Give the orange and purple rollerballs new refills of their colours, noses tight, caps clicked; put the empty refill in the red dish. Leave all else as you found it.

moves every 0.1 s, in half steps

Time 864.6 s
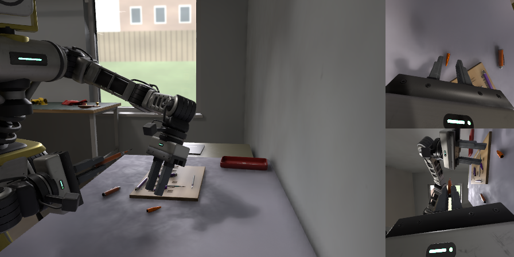C510 R455546405551490585521598499008e355552367 L481569417468591474437500578032e464517495

hold
hold
L503498501
hold
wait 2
L496516497500504500492
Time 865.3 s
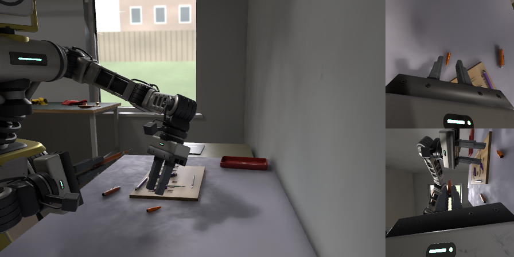C510 R455546405551490585521598499008e355552367 L481569417468591474437500578032e464517495

L494534492500506500500
L493544490500506500500
L494544492500506500500
L496534495500504500500
L496522497
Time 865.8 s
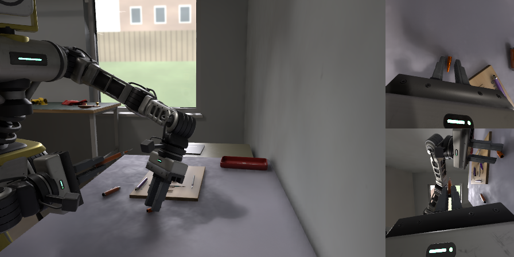C510 R455546405551490585521598499008e355552367 L480579416467591476441500581024e462520491

L499510498
hold
L500502500500500500476
hold
L500502500
